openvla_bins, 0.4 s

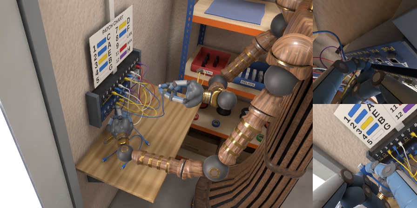R 33 -68 1289, -96 -18 19, -2 76 65, 0, tips 0 21 147, 14 1 181, 0 -24 104, -14 1 181. L -210 32 1524, -24 -70 67, -96 9 -25, 0, tips 0 -34 117, 12 0 180, -1 7 149, -14 0 181. Base. Camera 1254, 5 -75 -66

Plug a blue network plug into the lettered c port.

128 128 128 128 128 128 0 128 128 128 128 128 128 128 128 128 128 128 128 126 128 129 128 128 128 0 128 129 126 132 124 130 128 128 128 125 124 129 128 128 128
